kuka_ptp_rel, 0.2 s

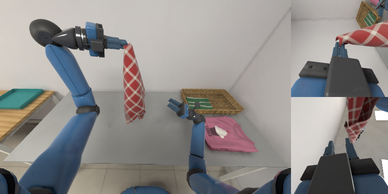R joints 19 13 97 114 -81 108, 552 -161 1155, 29 86 42, -95 32 0, 37. L joints 11 67 114 78 -102 -99, 538 87 1498, 38 -90 -20, 9 26 -96, 3. Torso joints 668. Base. Head 0 42. Camera 114 0 1601, 74 0 -67, 0 -100 0

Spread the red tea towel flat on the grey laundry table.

L: PTP_REL {A1 0.17, A2 0.11, A3 -1.32, A4 1.27, A5 0.34, A6 -8.41}
L: GRIP(0.0)
